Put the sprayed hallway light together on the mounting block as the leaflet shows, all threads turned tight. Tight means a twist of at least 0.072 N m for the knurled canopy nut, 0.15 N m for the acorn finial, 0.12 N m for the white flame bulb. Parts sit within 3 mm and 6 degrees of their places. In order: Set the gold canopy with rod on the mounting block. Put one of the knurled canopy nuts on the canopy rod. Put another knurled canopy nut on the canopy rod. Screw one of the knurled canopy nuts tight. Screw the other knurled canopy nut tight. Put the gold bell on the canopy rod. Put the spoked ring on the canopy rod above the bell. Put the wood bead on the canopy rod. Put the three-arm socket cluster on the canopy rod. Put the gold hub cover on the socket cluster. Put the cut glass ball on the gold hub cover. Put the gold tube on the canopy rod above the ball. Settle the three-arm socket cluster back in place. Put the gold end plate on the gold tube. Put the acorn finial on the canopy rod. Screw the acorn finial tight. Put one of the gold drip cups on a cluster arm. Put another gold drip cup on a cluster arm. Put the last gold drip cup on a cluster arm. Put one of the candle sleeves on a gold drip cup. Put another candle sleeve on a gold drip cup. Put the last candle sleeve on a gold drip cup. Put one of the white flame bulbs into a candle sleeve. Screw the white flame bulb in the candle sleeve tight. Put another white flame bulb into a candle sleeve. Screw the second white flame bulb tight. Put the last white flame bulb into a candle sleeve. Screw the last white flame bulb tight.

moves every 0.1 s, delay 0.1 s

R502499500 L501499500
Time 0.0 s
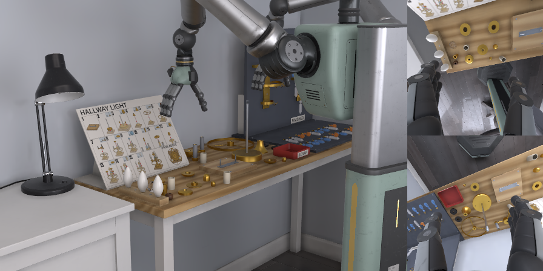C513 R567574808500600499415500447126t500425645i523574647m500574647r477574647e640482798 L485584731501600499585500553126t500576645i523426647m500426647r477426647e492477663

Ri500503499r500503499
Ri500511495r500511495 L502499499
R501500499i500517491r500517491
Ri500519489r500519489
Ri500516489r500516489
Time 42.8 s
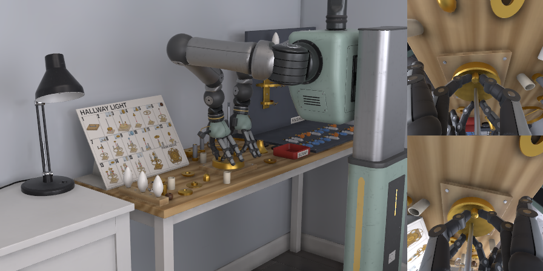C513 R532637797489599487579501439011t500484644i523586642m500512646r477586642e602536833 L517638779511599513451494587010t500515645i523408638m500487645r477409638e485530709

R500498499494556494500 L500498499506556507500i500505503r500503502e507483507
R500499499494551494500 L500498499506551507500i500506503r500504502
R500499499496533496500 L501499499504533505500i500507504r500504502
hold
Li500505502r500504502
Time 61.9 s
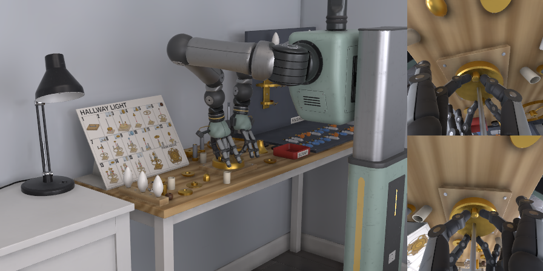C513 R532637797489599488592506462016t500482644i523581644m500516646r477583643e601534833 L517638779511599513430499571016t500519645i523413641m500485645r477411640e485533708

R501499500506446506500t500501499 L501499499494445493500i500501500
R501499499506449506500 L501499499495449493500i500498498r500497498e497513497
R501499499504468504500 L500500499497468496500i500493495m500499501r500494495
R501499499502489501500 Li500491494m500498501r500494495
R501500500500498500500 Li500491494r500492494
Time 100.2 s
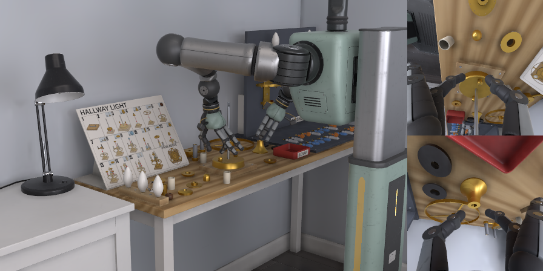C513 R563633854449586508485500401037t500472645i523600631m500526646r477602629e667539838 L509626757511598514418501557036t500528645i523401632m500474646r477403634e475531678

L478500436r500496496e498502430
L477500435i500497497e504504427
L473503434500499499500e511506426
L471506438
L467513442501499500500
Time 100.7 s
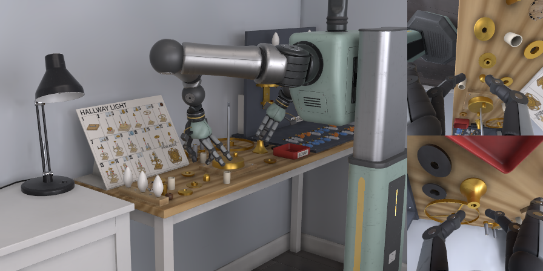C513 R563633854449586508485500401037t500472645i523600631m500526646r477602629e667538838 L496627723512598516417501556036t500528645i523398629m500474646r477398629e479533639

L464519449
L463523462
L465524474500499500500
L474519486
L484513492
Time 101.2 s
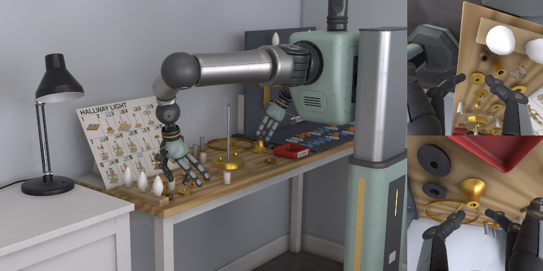C513 R563633854449586508485500401037t500472645i523600631m500526646r477602629e666538838 L477639702512598517416501555036t500528645i523397629m500474646r477398629e486540623

L492507497
L497503498
L499501499
hold
L500499500
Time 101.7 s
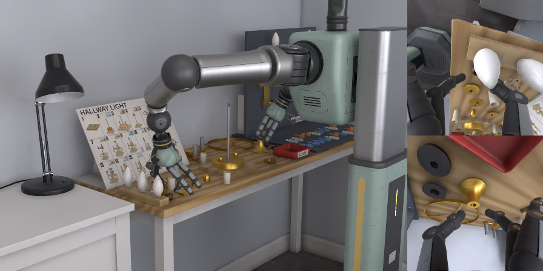C513 R563633854449586508485500401037t500472645i523600631m500526646r477602629e667538838 L473642700512598517416500555036t500528645i523397629m500474646r477398629e486540624

hold
hold
hold
R500507501500499501500
R499514502
R500516501
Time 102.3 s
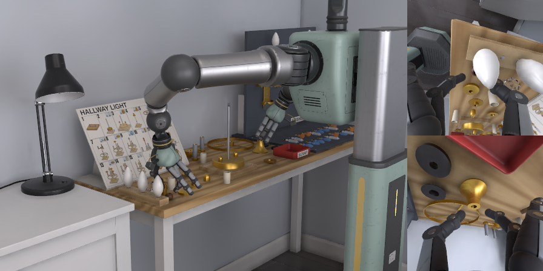C513 R562636854449586507486500401037t500472645i523600631m500526646r477602629e666539838 L473642701512598517416500555036t500528645i523397629m500474646r477398629e486540624

R500512500
R501508499
R501503499
R501501499
hold
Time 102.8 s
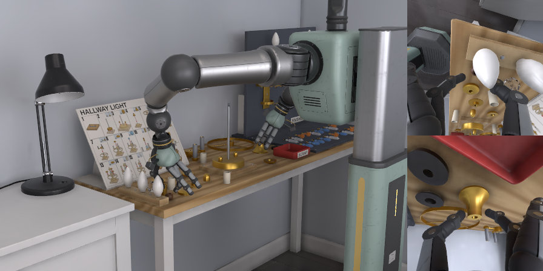C513 R562641854449586507486500401037t500472645i523600631m500526646r477602629e664541839 L473642701512598517416500555036t500528645i523397629m500474646r477398629e486540624

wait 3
Rt500504500i500502498m500497500
Rt500505500m500493500
Rt500505500m500495500
Rt500505500m500495500
Rt500502499m500497499
Rt500505498i500501499m500491497r500497503
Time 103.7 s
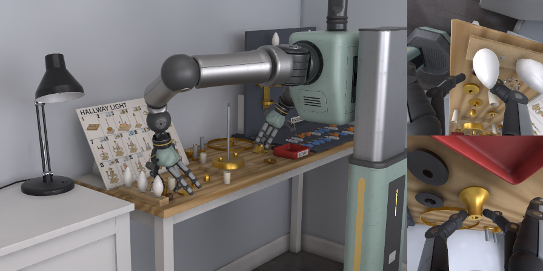C513 R562641854449586507486500401029t500476645i523600632m500522647r477602629e664541839 L473642701512598517416500555036t500528645i523397629m500474646r477398629e486540624

Rt500509497i500497502m500486495r500494505
Rt500510497i500494504m500486495r500494505
Rt500510497i500494504m500486496r500494505
Ri500497502r500494505
Ri500499500r500493505
Ri500501499
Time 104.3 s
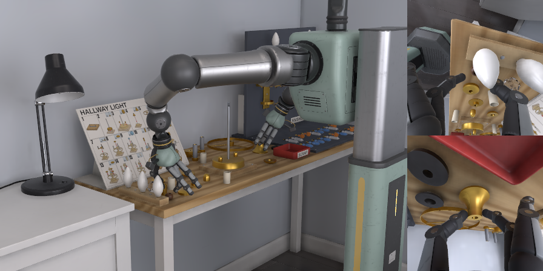C513 R562641854449586507486500401026t500477645i523588641m500521646r477594637e664541839 L473642701512598517416500555036t500528645i523397629m500474646r477398629e486540624

hold
R500494499r500496502
R500484498r500495503
R496474493500498500500
R492468484500496500500i500504497m500486495r500495503
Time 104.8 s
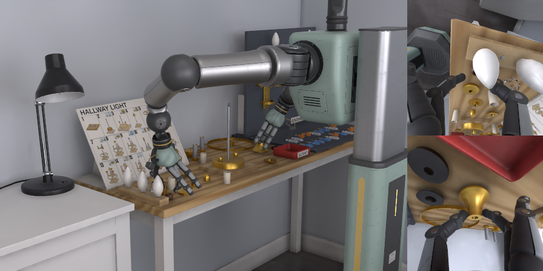C513 R562638854449586507486500401026t500477645i523584643m500521646r477587641e665540838 L473642701512598517416500555036t500528645i523397629m500474646r477398629e486540624

R486463474500494500500
R482458468500492500500e490483502
R479454464500491500500
R479452461500491499500
R480453461500491499500
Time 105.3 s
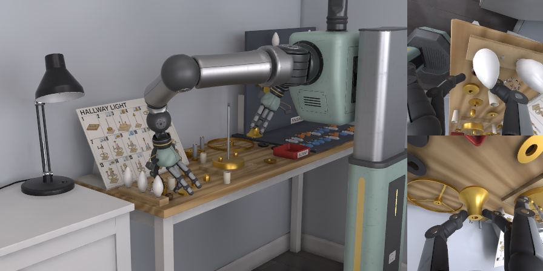C513 R553615838448585500499500400026t500477645i523583643m500521646r477582644e661531839 L473642701512598517416500555036t500528645i523397629m500474646r477398629e486540624

R479452461500491500500
R479453462499491500500e476474500
R479453463499491500500e474471498
R479452462500491500500
R479454461500491500500
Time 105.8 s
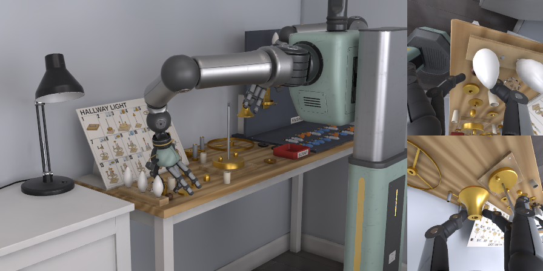C513 R541590817449586492516500401026t500477645i523583643m500521646r477582644e649517839 L473642701512598517416500555036t500528645i523397629m500474646r477398629e486540624

R479454460500491500500
R479456460500491500500
R479464461499491501500e470475489
R480476463499492501500
R484488470500494500500
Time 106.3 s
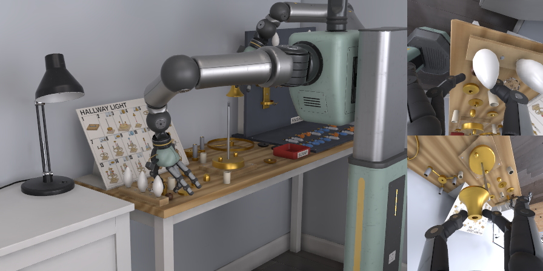C513 R529568796451586483532500405026t500477645i523583643m500521646r477582644e633504834 L473642700512598517416500555036t500528645i523397629m500474646r477398629e486540624

R490498480500497500500
R495504489
R499504495499499501500
hold
hold
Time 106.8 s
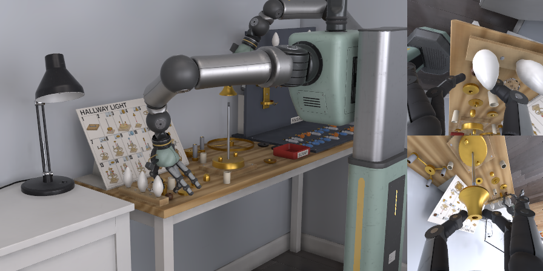C513 R525568788452586481536500407026t500477645i523583643m500521646r477582644e627503833 L473642700512598517416500555036t500528645i523397629m500474646r477398629e486540624

hold
hold
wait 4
R502499501
R503499501
hold
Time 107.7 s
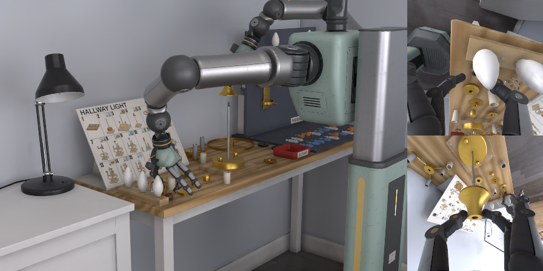C513 R525568788452586481536499407026t500477645i523583643m500521646r477582644e628503833 L473642700512598517416500555036t500528645i523397629m500474646r477398629e486540624

hold
hold
R502507500501500500500
R502515499
R502516499
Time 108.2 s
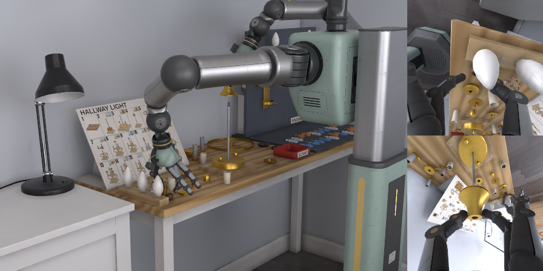C513 R525570788452586481536500407026t500477645i523583643m500521646r477582644e627505834 L473642700512598517416500555036t500528645i523397629m500474646r477398629e486540624

R502511500
R503508500
R502507500
R502504500
hold
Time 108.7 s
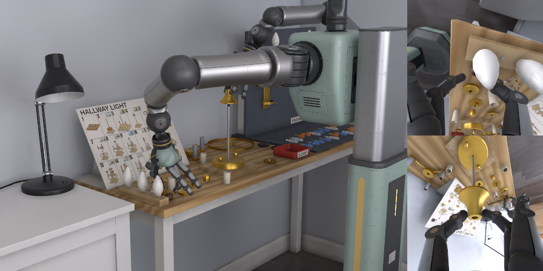C513 R525576788452586481536500407026t500477645i523583643m500521646r477582644e627507835 L473642700512598517416500555036t500528645i523397629m500474646r477398629e486540624

hold
R501510500
R501521500e496508503
R502530500e495512504
R502535500e494517505
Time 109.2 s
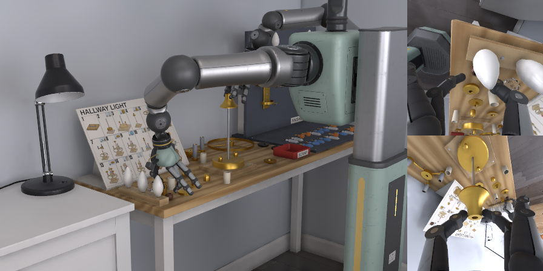C513 R525582788452586481536500407026t500477645i523583643m500521646r477582644e625510836 L473642700512598517416500555036t500528645i523397629m500474646r477398629e486540624

R502544500e491524506
R501550500e491528507
R502553500e489530505
R502554500e489532504
R501551500e490530503
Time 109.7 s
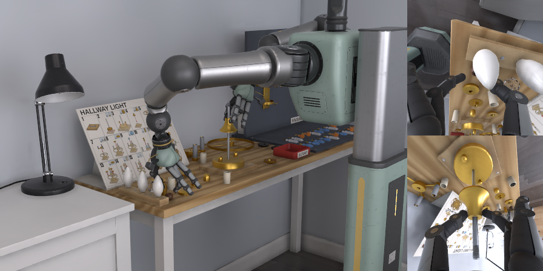C513 R525606788452586481536500407026t500477645i523583643m500521646r477582644e621522838 L473642700512598517416500555036t500528645i523397629m500474646r477398629e486540624

R502546499e492528502
R502535500e494522501
R502525500
R501515500
R502510500
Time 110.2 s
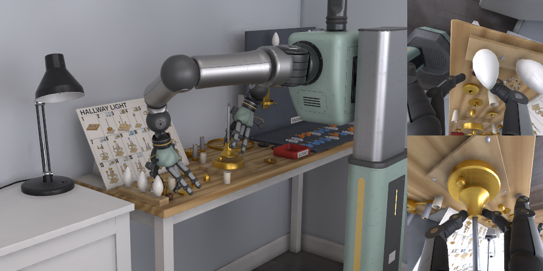C513 R525629788452586481536500407026t500477645i523583643m500521646r477582644e617536839 L473642700512598517416500555036t500528645i523397629m500474646r477398629e486540624

R501504500
hold
hold
Rt500508498i500504497m500490497
R502499500t500503499i500502499m500496499
Rt500499500i500501500m500501500
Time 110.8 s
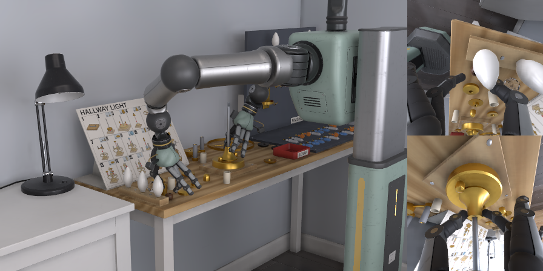C513 R525630788452586481536500407027t500477645i523583644m500521646r477582644e617536839 L473642700512598517416500555036t500528645i523397629m500474646r477398629e486540624

R501497500
R501488499t500499500
R502478501t500499500m500501500
R507475509500503500500t500497500i500506496m500503500r500507496
R514478520500507500500t500496500i500511493m500504500r500511493
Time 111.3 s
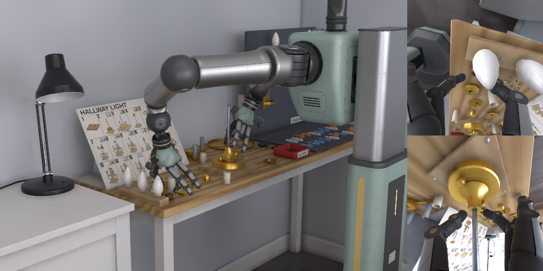C513 R526623789452586482535500406031t500475645i523585643m500523646r477583643e620532839 L473642700512598517416500555036t500528645i523397629m500474646r477398629e486540624

R524492535499512500500i500513491r500515490e536495506
R531505547498517500500i500512491m500502500r500513490e545503506 Le498497503
R535512554498519500500i500507494e548508504
R534514556499520500500i500505495r500504496
R528514557499520500500i500504497
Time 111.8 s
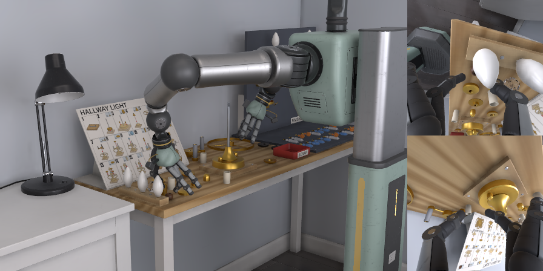C513 R540624811449586493509498400037t500472645i523599632m500526646r477597634e638533842 L473642701512598517416500555036t500528645i523397629m500474646r477398629e486540624

R522514558498521500500r500504497
R512514560498521500500
R503514561499521500500e500504500
R494514562499522500500r500504496e486504502
R487513559499521501500e476504503
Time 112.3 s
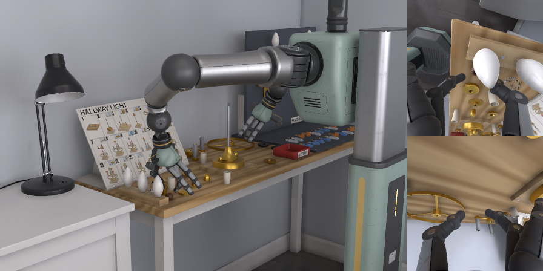C513 R546633847450586512466494406037t500471645i523602629m500526646r477599632e650538842 L473642701512598517416500555036t500528645i523397629m500474646r477398629e486539624

R481513557499520501500r500504496e469508503
R477511555499518501500r500502498e464509502
R478510548500516501500
R481508541500514501500
R487506529500511501500
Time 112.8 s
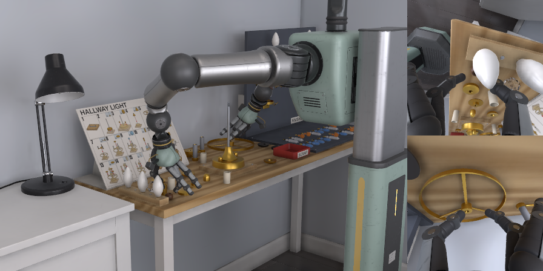C513 R535640876455586526439491422037t500471645i523602629m500526646r477598633e633543842 L473642701512598517416500555036t500528645i523397629m500474646r477398629e486539624

R492503519500507500500r500502498
R496501509500503500500
R498500504500502501500
hold
hold
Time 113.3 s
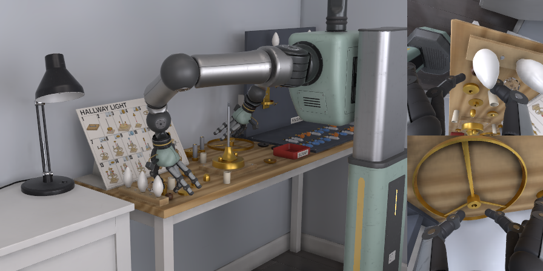C513 R533641882457585529433491426037t500471645i523602629m500526646r477596635e629545841 L473642701512598517416500555036t500528645i523397629m500474646r477398629e486539624

hold
R501499500
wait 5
R500499499
hold
hold
hold
R499505500501500499500
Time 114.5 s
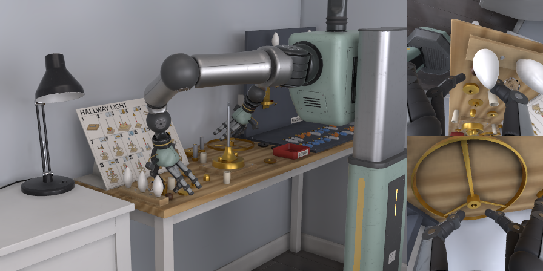C513 R533641882457585529433491426037t500471645i523602629m500526646r477596635e628545841 L473642701512598517416500555036t500528645i523397629m500474646r477398629e486539624

R497512500
R498514499
R500511500500499500500
R501506500
R501504499
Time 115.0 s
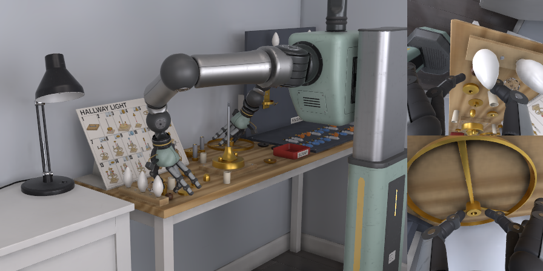C513 R531647882457586529433492426037t500471645i523602629m500526646r477596635e625548841 L473642701512598517416500555036t500528645i523397629m500474646r477398629e486539624

R501501499
hold
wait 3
R501499500t500504500m500497500r500507494
R502499501t500505500m500496500
Rt500505500m500496500
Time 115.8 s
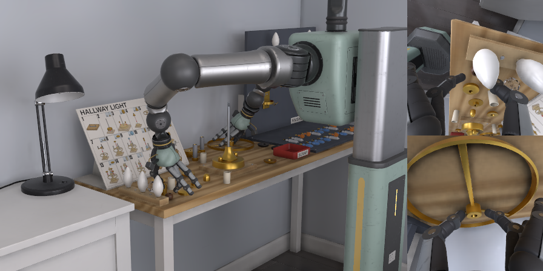C513 R531647882457586529433492426035t500473645i523602629m500525646r477598633e625548841 L473642701512598517416500555036t500528645i523397629m500474646r477398629e486539624

Rt500505500m500496500
Rt500505500m500496500
Rt500499500m500499500
Rt500503499i500499501m500495499r500501499
Rt500507497i500495504m500489496r500498502
Rt500510497i500494505m500485495r500494505
Rt500510497i500494505r500492506
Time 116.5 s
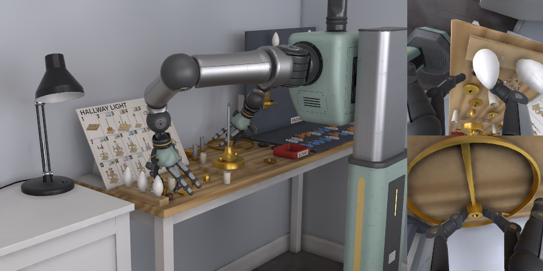C513 R532647882457586529433492426026t500477645i523601631m500521646r477600631e625548841 L473642701512598517416500555036t500528645i523397629m500474646r477398629e486539624

Rt500510497i500494505r500492506
Rt500508498i500494505m500489497r500493505
R501497499t500504499i500493505m500495499r500493504
R501488498i500497502r500496502e500491500
R500477496i500500499m500494498r500498501
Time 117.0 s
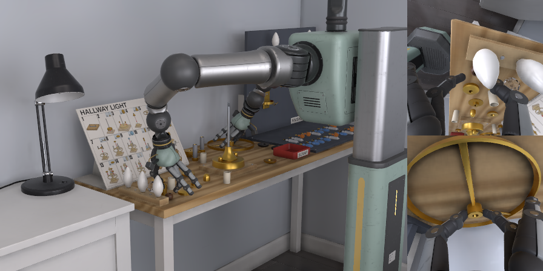C513 R532647882457586529434492426026t500478645i523592638m500521646r477589639e626548841 L473642701512598517416500555036t500528645i523397629m500474646r477398629e486539624

R500467488i500500499m500493498r500497501
R500461478t500505498i500497501m500492497
R499452469t500506498i500493504m500490497r500496502
R498447463t500507498m500489497r500496502e508474500
R498443461t500508497i500494503m500488496r500495503e503472499
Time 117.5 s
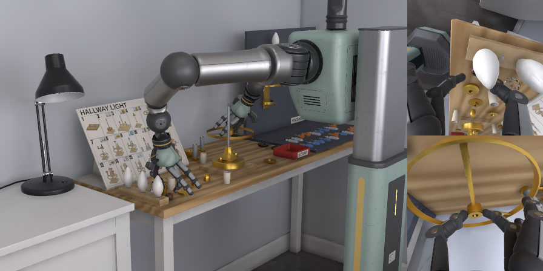C513 R531627871457586529433492426026t500478645i523586641m500521646r477584642e632535842 L473642701512598517416500555036t500528645i523397629m500474646r477398629e486539624

R498444461500501500500t500509497i500494503m500487495e501471497
R498444461t500510497i500495503m500486495r500497502
R498445461i500496502r500498501
R498446459
R497449455r500499500
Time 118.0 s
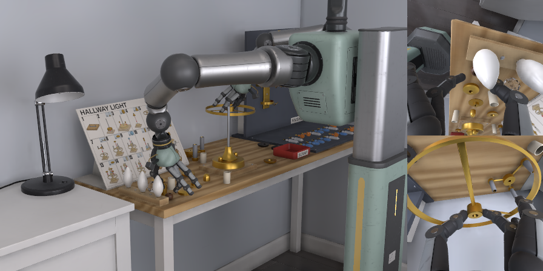C513 R529597850457585530433492426025t500478645i523579645m500520646r477579645e632521840 L473642701512598517416500555036t500528645i523397629m500474646r477398629e486539624

R497453449e483470490
R496460445499500500500e480463485
R496469441e476457479
R496478437e472457474
R496487435500500500500e469459470
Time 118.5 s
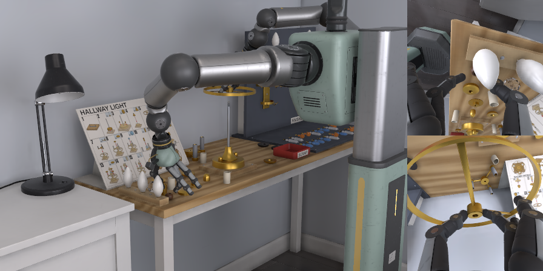C513 R527576822457585529433491426025t500478645i523578645m500520646r477578645e621501830 L473642700512598517416500555036t500528645i523397629m500474646r477398629e486539624

R496495435e465466468
R497499442e466476470
R498500451e473477469
R500502467e482483476
R501504481e488493488
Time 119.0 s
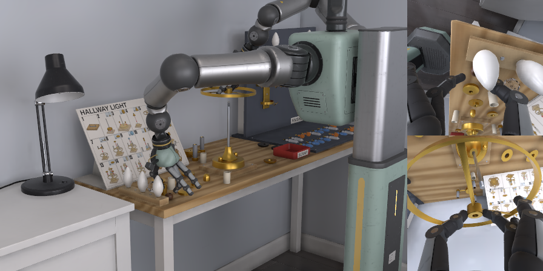C513 R525575791457585530433492426025t500478645i523578645m500520646r477578645e606486814 L473642700512598517416500555036t500528645i523397629m500474646r477398629e486539624

R501504491
R501502496
hold
hold
R502499499
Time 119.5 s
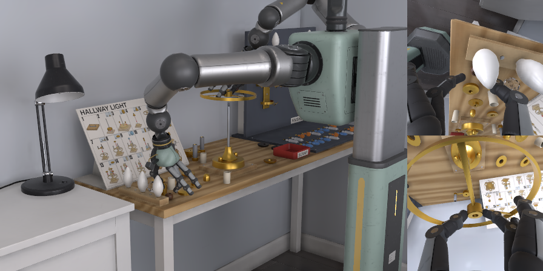C513 R524577787457586529433492426025t500478645i523578645m500520646r477578645e604486813 L473642701512598517416500555036t500528645i523397629m500474646r477398629e486539624

hold
hold
hold
hold
R502505501500501500500 L502501501498499502500
R503510501501501500500 L502504503495498504500
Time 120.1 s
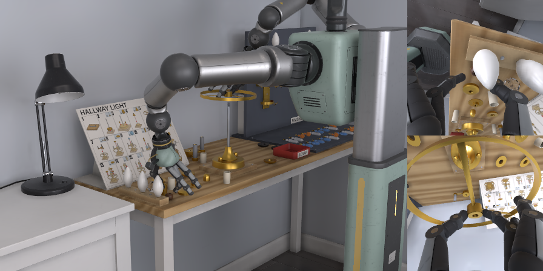C513 R525577787457586529433492426025t500478645i523578645m500520646r477578645e603486813 L473642700511598517416500554036t500528645i523397629m500474646r477398629e485539625

R503511501 L503508504493497504500
R502508501 L503510504493497504500
R502507501500500499500 L502511502495498503500
R502506500 L501510500
L501507499
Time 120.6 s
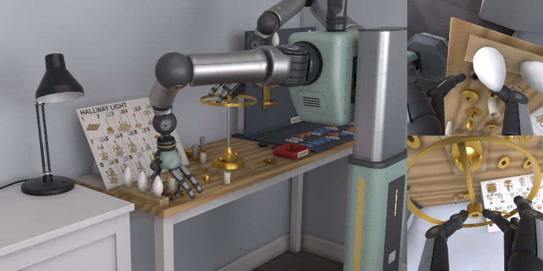C513 R525582788459586530432493427025t500478645i523578645m500520646r477578645e600488813 L473647702505600507414500551036t500528645i523397629m500474646r477398629e481540633

L501504499
hold
hold
hold
Lm500500501
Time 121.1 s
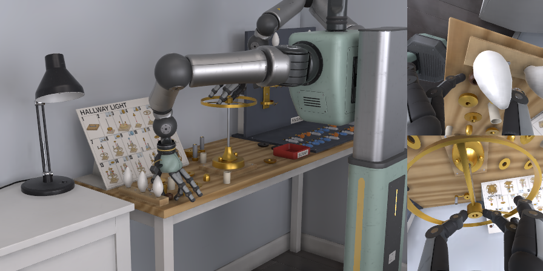C513 R525583788458586530432493427025t500478645i523578645m500520646r477578645e600488813 L473649702505600507414500551036t500528645i523397629m500474646r477398629e481540633

hold
Lt500500501
hold
Lm500499501
R501501500 Lt500498500m500501500
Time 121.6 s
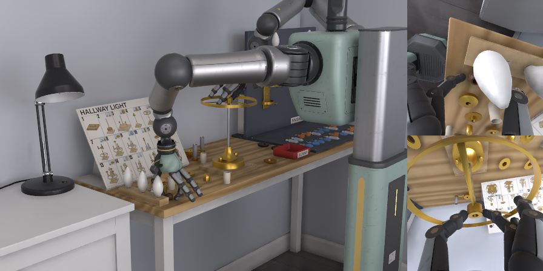C513 R525583788458586530432493427025t500478645i523578645m500520646r477578645e600488813 L473649702505600507414500551035t500527645i523397629m500474647r477398629e481540633

R501510500 Lt500495500m500505500
R501520500 L501500500t500494500
R502529500e486514501 Lt500494500m500505500
R502535500e483518501 Lt500494500m500505500
R502543499e478525501 L501500499t500495500m500505500
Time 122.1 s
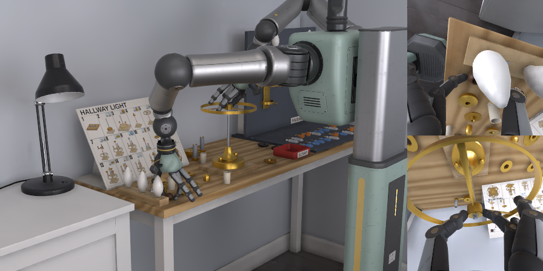C513 R525593788459586530432493427025t500478645i523578645m500520646r477578645e594494814 L473649702504600508414500551026t500523645i523397629m500479647r477398629e481540633

R501550499e476532503 Lt500496499i500501501m500504499
R501550500e477534502 Lt500493498i500504504m500510497r500503503
R502545500e481532502 Lt500490496i500506505m500515494r500506505
R502534499e486526501 Li500506505r500506505
R502523500e491518500 Lt500489497i500506505m500515495r500506505
